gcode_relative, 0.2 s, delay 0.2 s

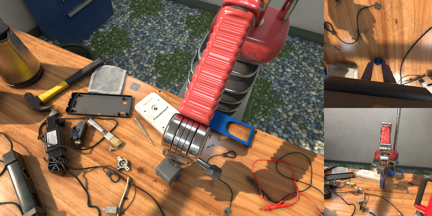R 790 11 22, 1 0 -100, 96 -27 1, 28. Camera 950 38 647, -48 -24 -84, -46 89 1

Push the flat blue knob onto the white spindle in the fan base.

G91 G1 X-1.3 Y-5.4 Z18.1 A1.4 B-1.3 C-0.6 S0.0
